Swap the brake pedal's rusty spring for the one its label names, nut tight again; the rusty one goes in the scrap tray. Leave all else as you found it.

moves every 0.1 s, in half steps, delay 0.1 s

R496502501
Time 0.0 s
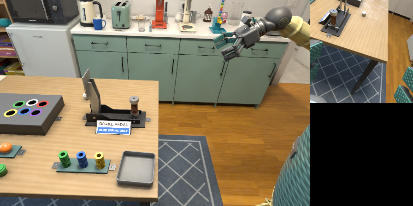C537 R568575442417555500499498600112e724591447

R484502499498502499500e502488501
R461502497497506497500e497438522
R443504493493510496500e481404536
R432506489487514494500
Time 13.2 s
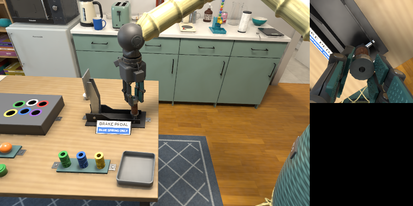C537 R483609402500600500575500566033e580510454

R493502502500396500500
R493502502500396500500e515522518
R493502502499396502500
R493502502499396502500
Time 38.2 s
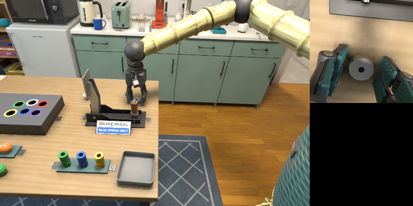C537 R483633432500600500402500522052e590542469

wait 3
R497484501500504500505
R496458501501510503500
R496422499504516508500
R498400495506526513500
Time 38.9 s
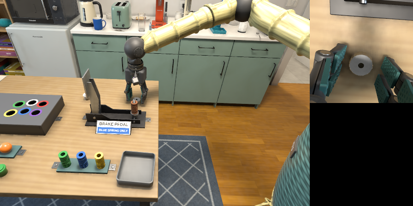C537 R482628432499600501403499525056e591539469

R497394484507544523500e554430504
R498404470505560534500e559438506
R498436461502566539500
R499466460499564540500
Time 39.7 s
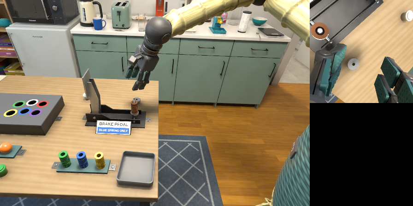C537 R483601419461590519458464583056e604525471

R503508454481554549500
R504510453476554551500e506554515
R504512453470552555500e501576515
R502520456468548555497
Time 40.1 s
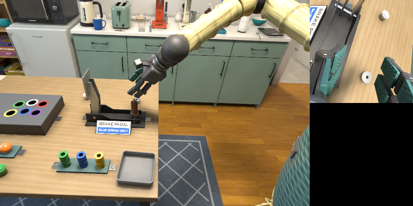C537 R484602409440575527507471595057e604534473

R497528465471538547500
R490538480480524533497
R482550498490512516500
R480552508
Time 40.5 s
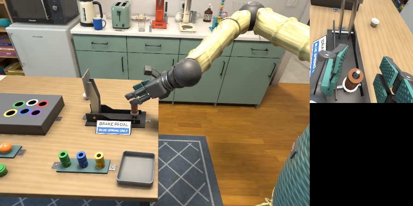C537 R485606402427560532538497593052e601552474

R482544509
R487532506
R493518502
hold
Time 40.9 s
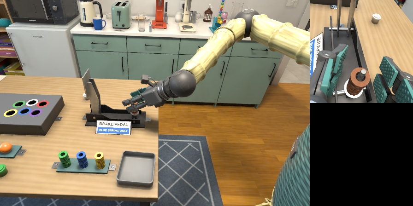C537 R481615403425558533541500591052e599558474

hold
R499502502500500500485
R501502503500500500460
R499504502500500500460
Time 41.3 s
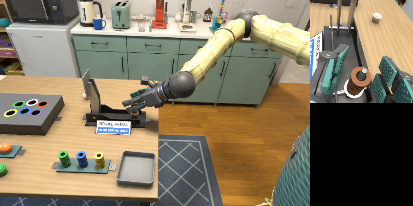C537 R481616403425558533541500591043e599558474

R497504501500500500469
hold
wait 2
R498484499
R498460499
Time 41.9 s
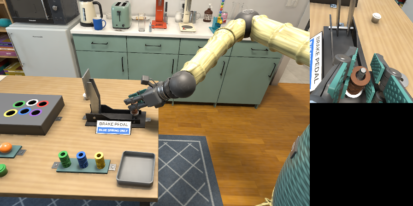C537 R482616403425558533541500591024e599558474

R498440499
R498428499
R497424501
R496430494500498500500e509456499
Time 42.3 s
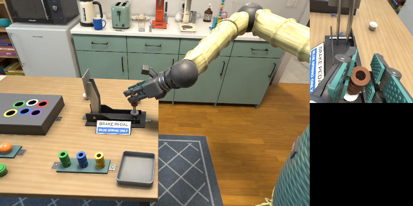C537 R482603403425557533541500591024e601550474

R495460460500490500500
R493494423500484500500
R494522394500478500500
R497538380500474500500
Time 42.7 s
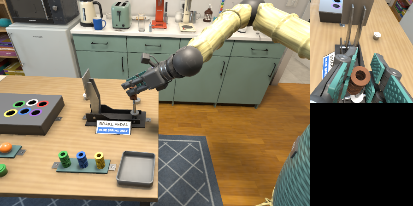C537 R481594394423558528535500594024e597545472

R504546379500472500500
R510550379500472500500
R514548380500472500500
R517546383498472499500e434530465
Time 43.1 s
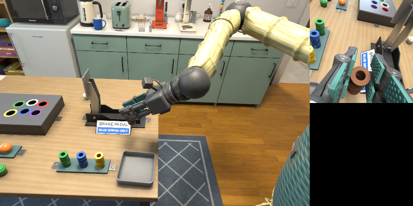C537 R483602368419557513516500599024e583549466

R521542395498476499500e440530467
R520536416500480500500e450524472
R515528439500484500500
R509518461498490499500
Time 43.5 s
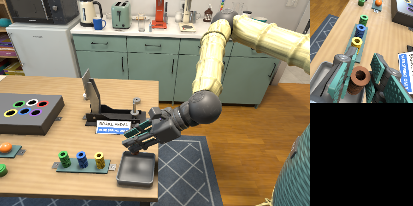C537 R487611346418557499498500600024e571557460

R504510482498494499500
hold
hold
R497520501
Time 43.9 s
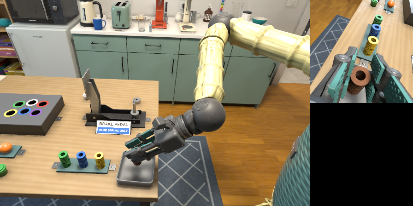C537 R489613340418557494493500600024e568558458

R497540501
R499550502
R502548501
R500538500
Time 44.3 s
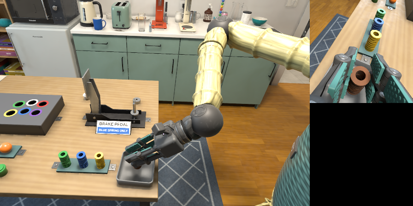C537 R489618340418557494493500600024e568563458

R498526499
R498514499501500498500
hold
hold
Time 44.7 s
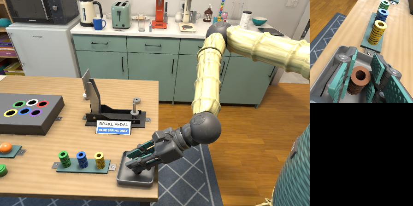C537 R489625340418557494493500600024e568567458

R497506501500500500519
hold
hold
hold
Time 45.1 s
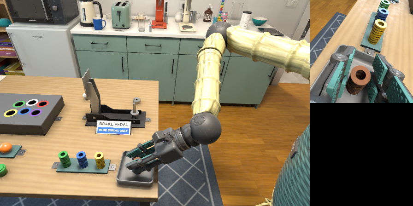C537 R489625340418557494493500600040e568567458

hold
hold
R497482501
R497456501
R491434501
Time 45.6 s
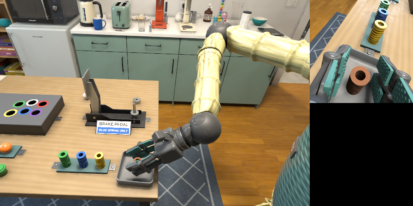C537 R489623340418557494493500600043e568566458

R478428501
R442446503500502500500
R405474505
R381498508500502500500
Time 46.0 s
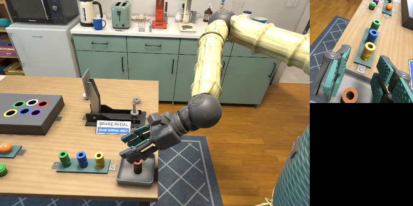C537 R484609341418557495494500600043e567555457

R376510510500502500503
R387514508500502500500
R404514507
R430512508
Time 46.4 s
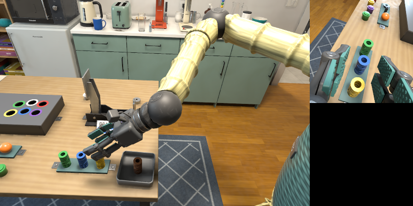C537 R459609342419558496495500600046e558554450

R456510506
R480506504
R493506502
hold
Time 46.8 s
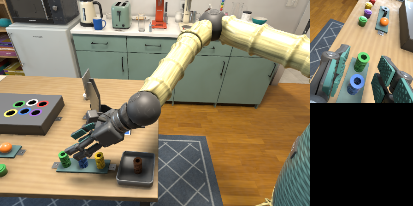C537 R448610343418558496495500600046e554554447

R497504501
R497506501500502500497
R490518503
R486532504500500500496
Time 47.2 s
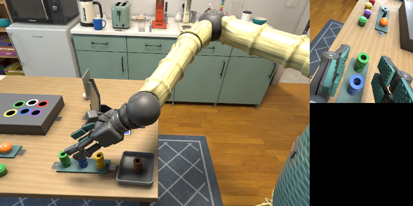C537 R448611343418558496496500600046e554555447

R485542506
R488542504
R493536502
R496528501
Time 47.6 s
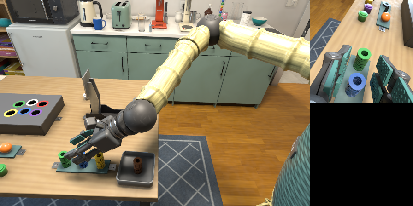C537 R446618344418558497496500600042e553559446

R498518499
hold
R499504502
hold
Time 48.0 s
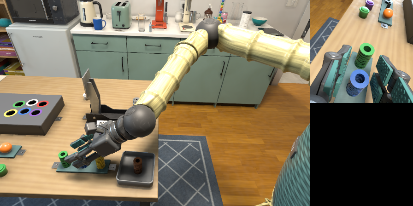C537 R445621344418557497496500600042e553562446

hold
hold
R497504501500500500460
R497504501500500500460
